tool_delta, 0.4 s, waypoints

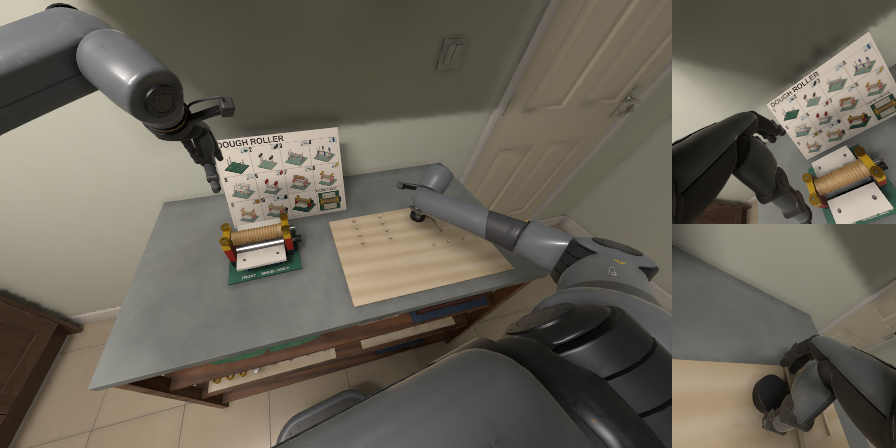R 307 564 599, 6 100 -3, 39 0 92, 70, tips 17 4 124, 27 90 125, 6 90 125, -13 40 67. L -261 278 413, 0 100 0, 37 0 -93, 96, tips 17 13 122, 29 -106 123, 6 -107 125, -18 -107 121. Base. Head -22 47. Camera 619, 0 74 68, 100 0 0

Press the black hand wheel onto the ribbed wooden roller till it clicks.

R500499511500500500501t500500500i500500500m500500500r500500500 L500500500 E500500
